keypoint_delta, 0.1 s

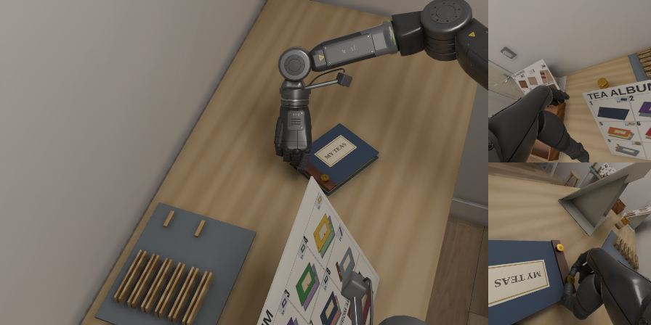R 97 1097 890, 0 100 0, -4 0 -100, 4, tips 18 33 106, 18 60 107, 7 45 63, -10 43 56, -22 42 50. L 32 797 240, 0 100 0, 99 0 13, 96, tips 15 12 123, 21 -106 124, 4 -106 125, -13 -107 122, -28 -104 102. Base. Camera 1116, -2 78 63, 100 2 0

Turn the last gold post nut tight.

R500499501504501494492501505t501506497i501492496m500500500r500499501l500500500 L500500500 B500500500
